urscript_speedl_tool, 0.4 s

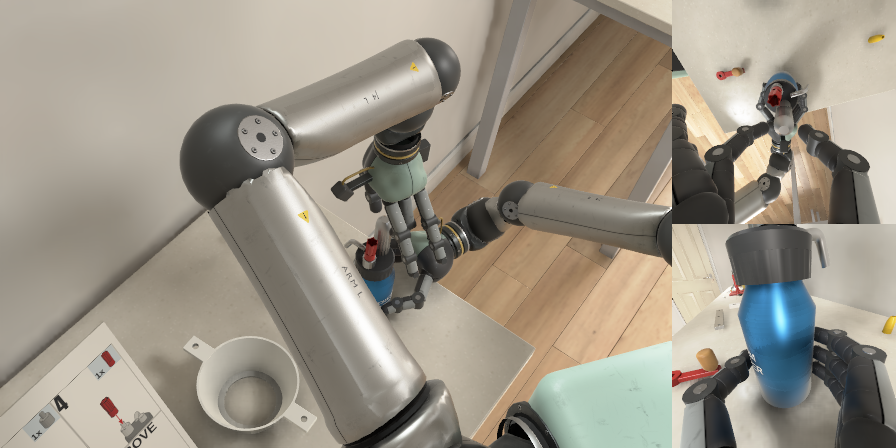R 107 1086 673, -83 10 -55, -55 0 83, 63, tips 0 -43 144, 23 37 146, 0 38 146, -23 38 146. L 110 900 679, 1 100 0, -51 0 86, 33, tips 0 26 145, 23 -102 129, 0 -25 147, -23 -103 129. Base. Camera 1139, 3 80 59, 100 -4 0

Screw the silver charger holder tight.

speedl(in_tool([0.000, 0.000, 0.000, 0.00, 0.00, 0.00]), a=5) # right
rq_move(158) # right
set_thumb([0.000, 0.000, 0.000]) # right
set_index([0.000, 0.000, 0.000]) # right
set_middle([0.000, 0.000, 0.000]) # right
set_ring([0.000, 0.000, 0.000]) # right
speedl(in_tool([-0.002, -0.001, 0.003, 0.00, 0.01, -2.02]), a=5) # left
rq_move(187) # left
set_thumb([0.000, 0.000, 0.000]) # left
set_index([0.000, 0.000, 0.000]) # left
set_middle([0.000, 0.000, 0.000]) # left
set_ring([0.000, 0.000, 0.000]) # left
set_base([0.000, 0.000, 0.000])
